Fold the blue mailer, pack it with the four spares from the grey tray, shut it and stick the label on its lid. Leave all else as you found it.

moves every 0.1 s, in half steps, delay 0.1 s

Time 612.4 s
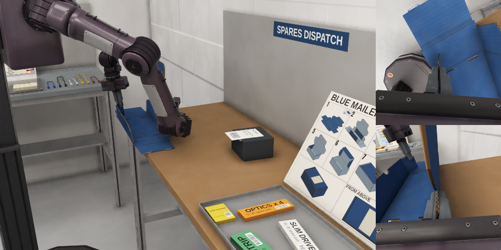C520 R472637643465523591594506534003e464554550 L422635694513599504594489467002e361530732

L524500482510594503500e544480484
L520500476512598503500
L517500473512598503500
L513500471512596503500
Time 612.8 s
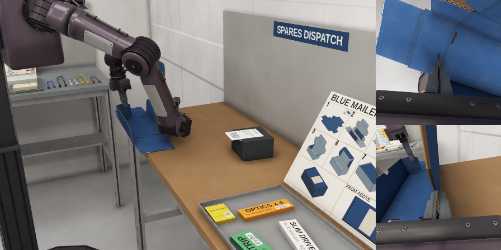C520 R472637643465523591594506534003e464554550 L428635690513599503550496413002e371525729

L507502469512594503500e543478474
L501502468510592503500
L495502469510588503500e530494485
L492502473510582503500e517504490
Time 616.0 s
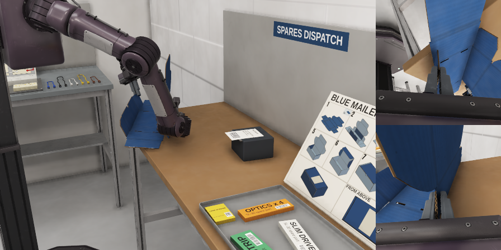C520 R472637643467523592594506533008e464554549 L440631715532580449589456488004e351535734

L544532528456432522500
L558528505468452515490
L570524478483474508500
L555526451493488505500
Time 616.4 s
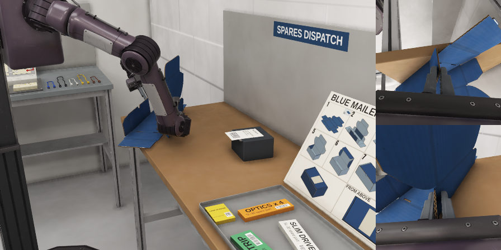C520 R472637643467524591594506533011e464553549 L452636720545569444589472537007e358546729

R498502504502496500500 L527536430
R495502506 L485536428500500504500
L450530433500502502500
L434522436498502498500
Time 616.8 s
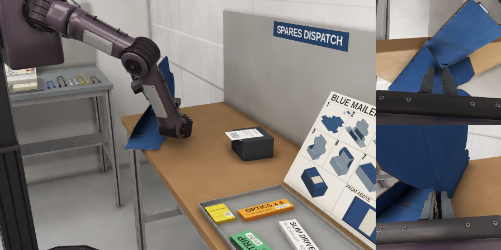C520 R473637640467523591594504533009e464554549 L456637713548569446587473542015e361550727

L428522429496504498494e439508510
L439522420498506500500
L456520410502506500510
L476520395502508500500
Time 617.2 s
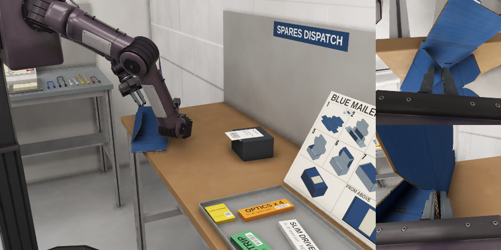C520 R474637639468523592595503533007e464554548 L443638706550570449585472544015e345549731

L493520383500510500515
R503500494500500498500 L505496535502496498489
hold
hold
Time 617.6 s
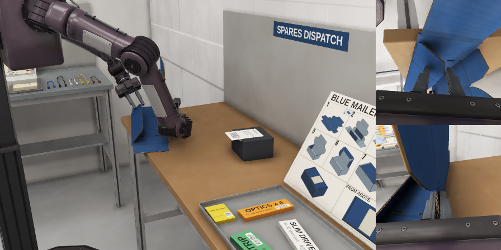C520 R475637638469524592595503531005e464553547 L442638705551572453584471546030e342549731

R494498501
hold
hold
L498500496500502500500
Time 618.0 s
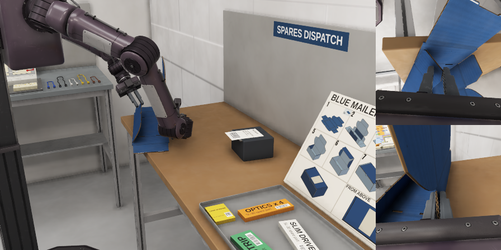C520 R475637639469523592595503531005e464553547 L442638705551571451584471546017e341549731

hold
L498500496502500500510
R494500503 L491498493506500503500
R492500503500496502500 L481498490511502507500
